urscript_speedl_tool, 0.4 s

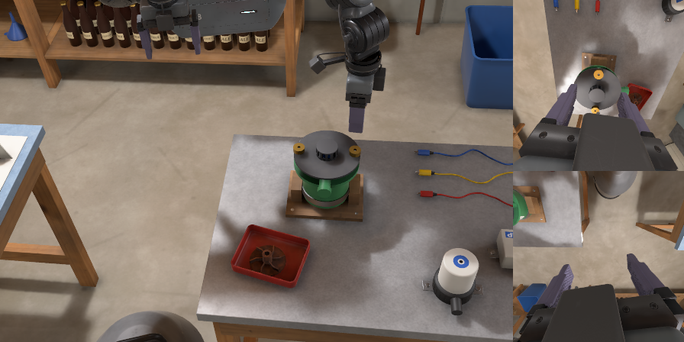R -231 816 1095, 0 100 0, -100 0 -7, 94. L 156 896 951, 0 100 0, -22 0 -98, 71. Base. Camera 1973, -5 74 67, 100 6 0

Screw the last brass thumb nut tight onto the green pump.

speedl(in_tool([0.000, 0.000, 0.000, 0.00, 0.00, 0.00]), a=5) # right
rq_move(0) # right
speedl(in_tool([0.000, 0.000, -0.003, 0.00, 0.00, 0.00]), a=5) # left
rq_move(0) # left
set_base([0.000, 0.000, 0.000])
